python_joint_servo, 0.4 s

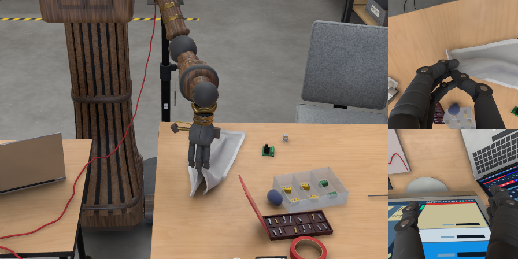R joints 47 22 58 16 -107 -102, 661 -452 235, 0 0 -100, 0 100 0, 126, tips 0 -75 145, 23 74 147, 0 74 147, -23 74 147. L joints 33 16 65 17 -90 -22, 653 375 115, 14 -4 -99, -95 26 -14, 0, tips 0 4 144, 23 1 144, 0 -11 149, -23 2 144. Torso joints 830. Camera 1901 248 1085, -83 7 -56, 7 100 3
right.servo_j([0.821, 0.391, 1.015, 0.274, -1.864, -1.783])
right.gripper.move(0.126)
right.move_thumb(0.000, -0.075, 0.145)
right.move_index(0.023, 0.074, 0.147)
right.move_middle(0.000, 0.074, 0.147)
right.move_ring(-0.023, 0.074, 0.147)
left.servo_j([0.568, 0.282, 1.128, 0.298, -1.576, -0.387])
left.gripper.move(0.000)
left.move_thumb(0.000, 0.004, 0.144)
left.move_index(0.023, 0.001, 0.144)
left.move_middle(0.000, -0.011, 0.149)
left.move_ring(-0.023, 0.002, 0.144)
torso.move(0.830)

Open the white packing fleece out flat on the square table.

left.servo_j([0.535, 0.288, 1.076, 0.306, -1.483, -0.407])
left.move_thumb(0.000, -0.004, 0.140)
left.move_middle(0.000, 0.001, 0.144)
left.move_ring(-0.023, 0.003, 0.144)
